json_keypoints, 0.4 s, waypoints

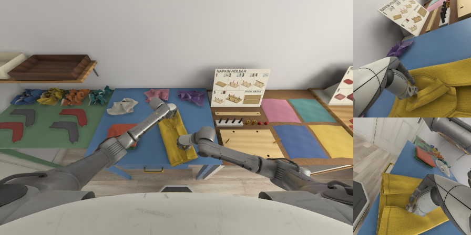R 408 -42 798, 0 0 -100, 26 97 -1, 0, tips 17 39 135, 17 62 136, 7 47 80, -11 43 72. L 663 29 800, 0 1 -100, -70 71 0, 0, tips 17 -39 134, 17 -63 135, 7 -47 80, -11 -43 72. Base. Head 0 54. Camera 127 -1 1529, 59 0 -81, 0 -100 0
{"right": {"points": [408.4, -41.1, 918.4, 405.6, -51.3, 798.5, 410.8, -32.0, 798.4], "thumb": [16.5, 38.7, 134.8], "index": [17.1, 62.3, 135.7], "middle": [6.6, 46.8, 80.0], "ring": [-10.8, 43.1, 71.5]}, "left": {"points": [662.4, 27.8, 920.4, 655.8, 35.8, 800.5, 669.9, 21.6, 800.4], "thumb": [16.6, -38.7, 134.3], "index": [17.0, -62.8, 135.5], "middle": [6.8, -47.0, 79.9], "ring": [-10.7, -43.3, 71.6]}, "base": [0.0, 0.0, 0.000], "head": [0.001, 0.943]}

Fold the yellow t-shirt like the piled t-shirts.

{"right": {"points": [394.6, -28.8, 916.8, 390.3, -39.0, 796.9, 397.6, -19.9, 796.7], "thumb": [16.5, 38.2, 135.1], "index": [17.2, 62.0, 135.0], "middle": [6.6, 46.8, 80.1], "ring": [-10.8, 43.2, 70.9]}, "left": {"points": [654.9, 12.4, 919.5, 649.0, 21.3, 799.5, 661.5, 5.7, 799.4], "thumb": [16.8, -38.3, 134.5], "index": [16.9, -63.1, 135.6], "middle": [6.8, -47.2, 79.1], "ring": [-10.6, -43.3, 71.7]}}
